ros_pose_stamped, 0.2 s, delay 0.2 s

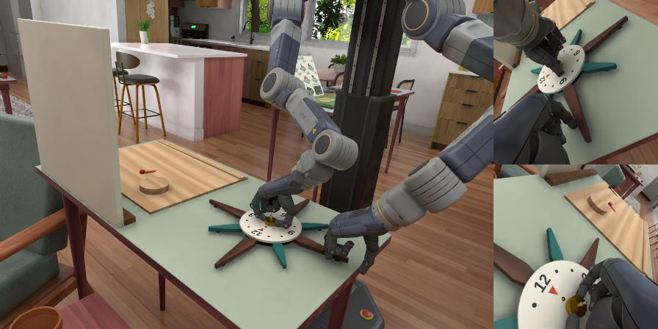R 439 80 796, 0 0 -100, 15 -99 0, 11, tips 17 28 107, 18 65 108, 6 45 63, -10 43 56, -22 42 51. L 432 266 798, 0 0 -100, -13 99 0, 35, tips 15 -12 124, 15 -81 125, 7 -44 75, -10 -40 66, -22 -39 60. Base. Camera 1006 496 1217, -70 -62 -37, -68 73 6
right_pose: {position: {x: 0.4385, y: 0.0803, z: 0.7962}, orientation: {x: 0.997, y: 0.077, z: 0.001, w: 0.002}}
right_gripper: {position: 0.0115}
right_thumb: {thumb_x: 0.0171, thumb_y: 0.0285, thumb_z: 0.1065}
right_index: {index_x: 0.0175, index_y: 0.0649, index_z: 0.1079}
right_middle: {middle_x: 0.0064, middle_y: 0.0451, middle_z: 0.0627}
right_ring: {ring_x: -0.0100, ring_y: 0.0433, ring_z: 0.0556}
right_little: {little_x: -0.0220, little_y: 0.0420, little_z: 0.0506}
left_pose: {position: {x: 0.4318, y: 0.2664, z: 0.7977}, orientation: {x: 0.067, y: -0.998, z: 0.001, w: 0.000}}
left_gripper: {position: 0.0353}
left_thumb: {thumb_x: 0.0152, thumb_y: -0.0122, thumb_z: 0.1243}
left_index: {index_x: 0.0149, index_y: -0.0813, index_z: 0.1250}
left_middle: {middle_x: 0.0065, middle_y: -0.0438, middle_z: 0.0746}
left_ring: {ring_x: -0.0099, ring_y: -0.0403, ring_z: 0.0664}
left_little: {little_x: -0.0215, little_y: -0.0391, little_z: 0.0600}
base: {forward: 0.0000, left: 0.0000, turn_left: 0.000}

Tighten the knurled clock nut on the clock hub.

right_pose: {position: {x: 0.4392, y: 0.0798, z: 0.7999}, orientation: {x: 0.986, y: 0.166, z: 0.001, w: 0.001}}
right_gripper: {position: 0.0167}
right_thumb: {thumb_x: 0.0168, thumb_y: 0.0244, thumb_z: 0.1073}
right_index: {index_x: 0.0173, index_y: 0.0691, index_z: 0.1075}
right_middle: {middle_x: 0.0064, middle_y: 0.0451, middle_z: 0.0626}
right_ring: {ring_x: -0.0104, ring_y: 0.0427, ring_z: 0.0557}
right_little: {little_x: -0.0216, little_y: 0.0420, little_z: 0.0506}
left_pose: {position: {x: 0.4319, y: 0.2664, z: 0.7976}, orientation: {x: 0.067, y: -0.998, z: 0.001, w: 0.000}}
left_gripper: {position: 0.0357}
left_thumb: {thumb_x: 0.0151, thumb_y: -0.0124, thumb_z: 0.1243}
left_middle: {middle_x: 0.0065, middle_y: -0.0438, middle_z: 0.0747}
left_ring: {ring_x: -0.0102, ring_y: -0.0407, ring_z: 0.0658}
left_little: {little_x: -0.0213, little_y: -0.0391, little_z: 0.0600}
